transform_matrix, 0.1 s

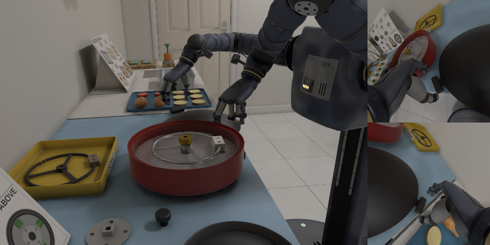R 457 -337 60, 0 0 -100, 97 25 0, 68, tips 15 5 125, 23 88 126, 6 89 125, -10 40 66, -21 39 60. L 380 -34 59, 1 0 -100, -97 -25 -1, 68, tips 15 -5 124, 24 -89 126, 7 -86 125, -10 -40 66, -21 -39 59. Base. Camera 735 685 376, -26 -89 -36, -95 30 -4
right matrix: -0.248 0.969 0.002 0.457 0.969 0.248 0.002 -0.337 0.001 0.002 -1.000 0.060; gripper: 0.068; thumb: 0.015 0.005 0.125; index: 0.023 0.088 0.126; middle: 0.006 0.089 0.125; ring: -0.010 0.040 0.066; little: -0.021 0.039 0.060
left matrix: 0.249 -0.968 0.006 0.380 -0.968 -0.249 0.004 -0.034 -0.003 -0.007 -1.000 0.059; gripper: 0.068; thumb: 0.015 -0.005 0.124; index: 0.024 -0.089 0.126; middle: 0.007 -0.086 0.125; ring: -0.010 -0.040 0.066; little: -0.021 -0.039 0.059
base: 0.000 0.000 0.000

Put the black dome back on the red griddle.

right matrix: -0.257 0.967 0.002 0.460 0.967 0.257 0.002 -0.335 0.001 0.002 -1.000 0.046; gripper: 0.057; thumb: 0.015 0.016 0.125; index: 0.023 0.083 0.126; middle: 0.006 0.083 0.125; ring: -0.010 0.040 0.064; little: -0.021 0.039 0.058
left matrix: 0.258 -0.966 -0.005 0.378 -0.966 -0.258 -0.002 -0.033 0.000 0.005 -1.000 0.045; gripper: 0.058; thumb: 0.015 -0.015 0.124; index: 0.024 -0.086 0.126; middle: 0.007 -0.082 0.125; ring: -0.010 -0.040 0.065; little: -0.021 -0.040 0.058
